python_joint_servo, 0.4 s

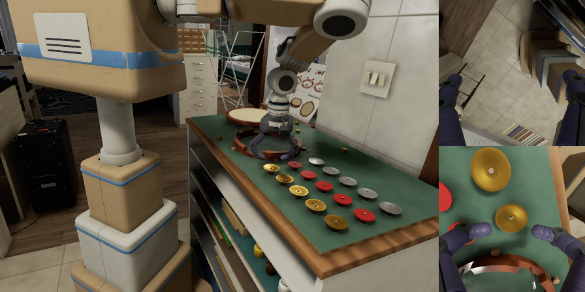R joints 89 88 -124 129 -61 -22 8, 176 -443 938, 0 0 -100, -45 89 0, 46, tips 0 -32 130, 0 31 130. L joints -10 146 23 125 -53 44 -111, 293 340 1244, 0 0 -100, 0 -100 0, 126, tips 0 75 146, 0 -74 147. Torso joints 642. Base. Camera -533 -633 1290, 81 43 -40, 47 -88 3
right.servo_j([1.546, 1.538, -2.164, 2.255, -1.066, -0.380, 0.148])
right.gripper.move(0.046)
right.move_thumb(0.000, -0.032, 0.130)
right.move_index(0.000, 0.031, 0.130)
left.servo_j([-0.175, 2.556, 0.405, 2.190, -0.920, 0.773, -1.941])
left.gripper.move(0.126)
left.move_thumb(0.000, 0.075, 0.146)
left.move_index(0.000, -0.074, 0.147)
torso.move(0.642)
base.move(0.000, 0.000, 0.000)

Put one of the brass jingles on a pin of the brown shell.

right.servo_j([1.464, 1.475, -2.206, 2.184, -0.931, -0.413, 0.105])
left.servo_j([-0.176, 2.556, 0.405, 2.189, -0.920, 0.773, -1.941])
